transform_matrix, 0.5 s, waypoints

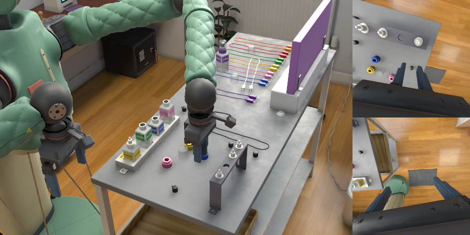R 524 -444 286, 0 0 -100, 0 -100 0, 110. L 765 -147 165, -1 0 -100, -18 -98 0, 29. Base. Camera 1051 -1091 998, -29 76 -58, 95 32 -4
right matrix: 1.000 0.000 -0.003 0.524 0.000 -1.000 -0.001 -0.444 -0.003 0.001 -1.000 0.286; gripper: 0.110
left matrix: 0.984 -0.176 -0.010 0.765 -0.176 -0.984 0.005 -0.147 -0.011 -0.003 -1.000 0.165; gripper: 0.029
base: 0.000 0.000 0.000

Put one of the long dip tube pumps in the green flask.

right matrix: 1.000 0.000 -0.001 0.523 0.000 -1.000 -0.002 -0.444 -0.001 0.002 -1.000 0.286
left matrix: 0.984 -0.177 0.002 0.825 -0.177 -0.984 0.001 -0.165 0.002 -0.001 -1.000 0.157
